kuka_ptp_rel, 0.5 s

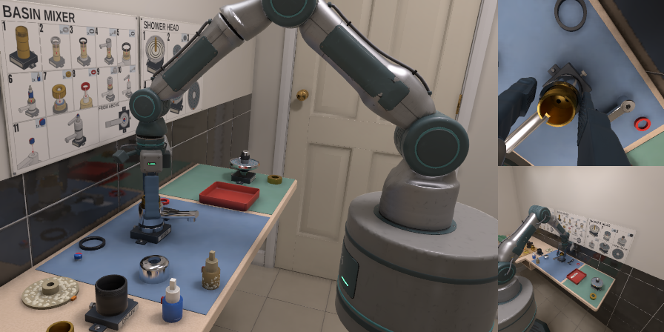R joints 7 45 89 0 45 156, 640 -76 67, 0 0 -100, 30 -96 0, 67. Torso joints 169. Base. Camera 396 845 472, 1 -95 -30, -100 -3 7

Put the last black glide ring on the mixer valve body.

PTP_REL {A1 0.26, A2 -1.01, A3 -0.33, A4 0.00, A5 1.33, A6 -0.26}
GRIP(66.7)
